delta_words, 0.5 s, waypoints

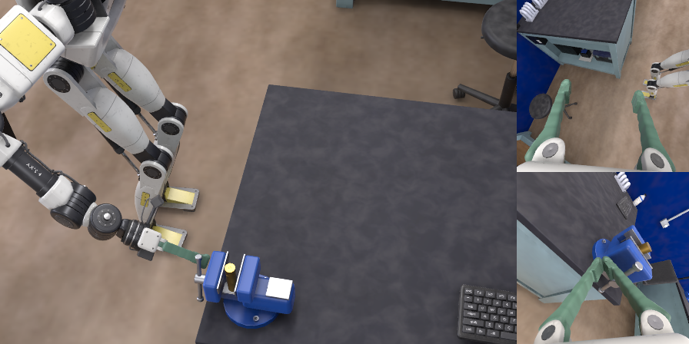R -220 1537 946, 89 42 -19, 26 -79 -56, 0. L -116 1200 2122, 26 73 -63, -94 33 0, 124. Camera 2518, -5 79 62, 100 6 0

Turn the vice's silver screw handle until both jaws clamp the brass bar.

R left 6 up 35 near 52 tipaway 0 open 1 L left 1 away 1 tipaway 0
